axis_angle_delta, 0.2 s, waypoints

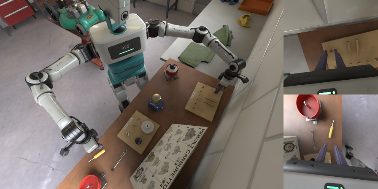R 545 -360 142, 0 0 -100, -96 -27 0, 32. L 541 509 39, 0 0 -100, 46 -89 0, 29. Base. Camera 782 -146 864, -49 16 -86, 42 90 -7

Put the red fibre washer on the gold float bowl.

right position: 0.0 0.0 0.0
left position: 0.0 0.0 -0.6; rotation: 0.51 0.46 0.73 0.1
base: 0.0 0.0 0.0
